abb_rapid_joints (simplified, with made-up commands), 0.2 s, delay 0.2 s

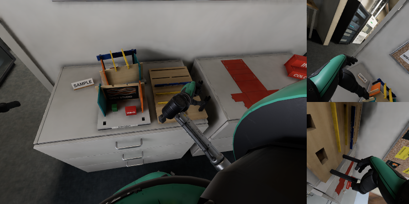R joints -14 13 -7 123 -57 -86 2, 337 -400 847, -27 -84 -46, 95 -30 -1, 39, tips 15 20 124, 24 74 125, 6 73 125, -10 40 66, -22 39 59. L joints -14 17 12 143 25 -52 83, 460 220 1026, 65 -70 -31, -71 -70 10, 96, tips 15 12 123, 21 -106 124, 4 -106 125, -13 -107 122, -28 -104 102. Torso joints 274. Base. Head -26 50. Camera 108 -34 1317, 51 -28 -81, -44 -90 4
T_ROB_R: MoveAbsJ [-14.2,12.6,-7.5,123.2,-56.9,-86.0,2.4], v10, fine, tool0;
T_ROB_R: g_MoveTo 38.8;
T_ROB_R: Set_thumb [15.0,19.9,124.5];
T_ROB_R: Set_index [24.0,73.9,125.0];
T_ROB_R: Set_middle [6.2,73.4,125.3];
T_ROB_R: Set_ring [-9.8,40.4,66.1];
T_ROB_R: Set_little [-21.6,39.4,59.1];
T_ROB_L: MoveAbsJ [-14.3,16.6,12.2,143.4,24.6,-52.2,82.7], v10, fine, tool0;
T_ROB_L: g_MoveTo 96.0;
T_ROB_L: Set_thumb [15.0,12.0,123.1];
T_ROB_L: Set_index [21.1,-105.7,124.2];
T_ROB_L: Set_middle [4.0,-106.2,125.3];
T_ROB_L: Set_ring [-12.6,-106.9,121.5];
T_ROB_L: Set_little [-28.1,-104.4,102.2];
Set_torso [273.6];
Set_base [0.0,0.0,0.0];
Set_head [-26.2,49.7];

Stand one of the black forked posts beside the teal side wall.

T_ROB_R: MoveAbsJ [-14.8,12.9,-6.9,122.8,-56.5,-85.2,3.3], v20, fine, tool0;
T_ROB_R: g_MoveTo 38.0;
T_ROB_R: Set_thumb [15.0,21.3,124.5];
T_ROB_R: Set_index [24.0,72.9,125.0];
T_ROB_R: Set_middle [6.1,72.8,125.2];
T_ROB_R: Set_ring [-9.8,40.4,66.2];
T_ROB_R: Set_little [-21.4,39.4,58.8];
Set_base [0.0,-0.1,0.0];
